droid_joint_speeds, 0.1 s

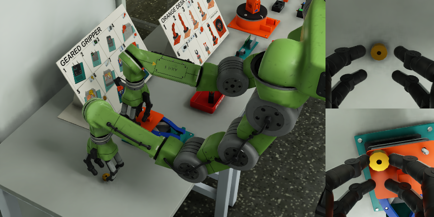R joints -22 27 27 51 132 132 -107, 580 5 940, 0 0 -100, -16 -99 0, 20, tips 18 -18 147, 18 18 147, -18 14 145, -18 -14 145. L joints 3 22 12 73 130 135 126, 571 220 895, 0 0 -100, -100 2 0, 34, tips 18 25 146, 18 -25 146, -18 -25 147, -18 25 146. Torso joints 786. Base. Camera -108 1068 2130, 36 -65 -67, -88 -48 0

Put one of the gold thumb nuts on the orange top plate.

[-0.03, 0.26, -0.37, 0.09, 0.03, -0.03, 2.14, 0.96, 0.000, 0.015, -0.008, 0.000, -0.017, -0.011, 0.000, -0.020, -0.010, 0.000, 0.017, -0.010, 0.00, 0.01, 0.00, -0.01, 0.00, -0.01, 0.00, 0.73, 0.000, 0.000, 0.000, 0.000, 0.000, 0.000, 0.000, 0.000, 0.000, 0.000, 0.000, 0.000, 0.000, 0.000, 0.000, 0.00]
